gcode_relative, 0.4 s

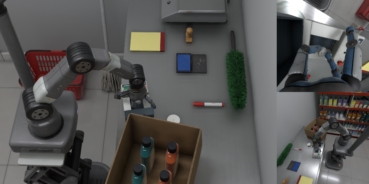R 384 166 76, -4 11 -99, 33 94 9, 17, tips 0 -15 122, 77 0 122, 0 15 122, -80 0 119. Camera 517 -938 1757, -6 56 -82, 100 5 -4

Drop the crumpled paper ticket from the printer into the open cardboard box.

G91 G1 X14.7 Y-34.9 Z79.8 A0.2 B-11.9 C7.8 S2.1
M100 (index) 1.0 0.0 -0.6
M100 (ring) 1.3 0.0 1.0
